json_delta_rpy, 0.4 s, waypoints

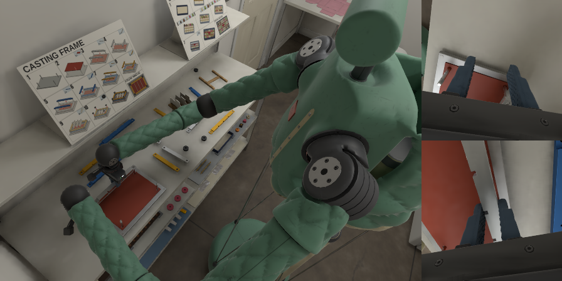R 772 43 898, 0 0 -100, 90 -43 0, 20. L 791 252 935, 0 0 -100, 96 -28 0, 46. Base. Camera 389 625 2027, 1 -63 -78, -98 -15 12

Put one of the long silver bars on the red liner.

{"right": {"position": {"x": -0.1, "y": -0.6, "z": -9.8}, "rotation": {"roll": -0.1, "pitch": 0.1, "yaw": -0.7}, "grip": 0.00}, "left": {"position": {"x": 0.3, "y": 0.3, "z": -0.4}, "rotation": {"roll": -0.1, "pitch": -0.2, "yaw": -0.4}, "grip": 0.41}, "base": {"forward": 0.2, "left": 0.6, "turn_left": 0.0}}
